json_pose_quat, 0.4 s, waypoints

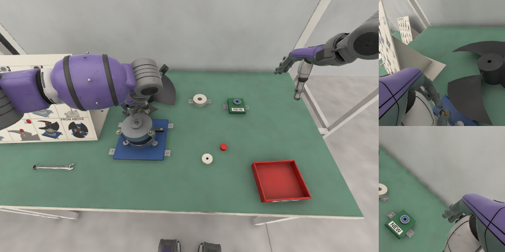R 528 -265 209, 0 0 -100, 97 23 0, 96, tips 15 -12 123, 21 106 124, 4 106 125, -13 107 122. L 475 214 88, 3 -6 -100, -31 -95 5, 7, tips 17 -31 106, 19 -61 108, 6 -44 66, -11 -42 58. Base. Head 4 55. Camera 115 5 537, 57 4 -82, 8 -100 0
{"right": {"position": [0.528, -0.265, 0.209], "rotation": [0.001, -0.622, -0.783, -0.001], "gripper": 0.096, "thumb": [0.015, -0.012, 0.123], "index": [0.021, 0.106, 0.124], "middle": [0.004, 0.106, 0.125], "ring": [-0.013, 0.107, 0.122]}, "left": {"position": [0.475, 0.214, 0.088], "rotation": [0.029, 0.987, -0.156, 0.022], "gripper": 0.007, "thumb": [0.017, -0.031, 0.106], "index": [0.019, -0.061, 0.108], "middle": [0.006, -0.044, 0.066], "ring": [-0.011, -0.042, 0.058]}, "base": [0.000, 0.000, 0.000], "head": [0.075, 0.962]}

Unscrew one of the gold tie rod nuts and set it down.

{"right": {"rotation": [-0.004, -0.624, -0.781, 0.000]}, "left": {"position": [0.477, 0.215, 0.089], "rotation": [0.038, 0.834, -0.550, 0.009], "thumb": [0.017, -0.032, 0.106], "index": [0.019, -0.062, 0.108], "middle": [0.006, -0.043, 0.074], "ring": [-0.010, -0.041, 0.066]}, "head": [0.084, 0.957]}
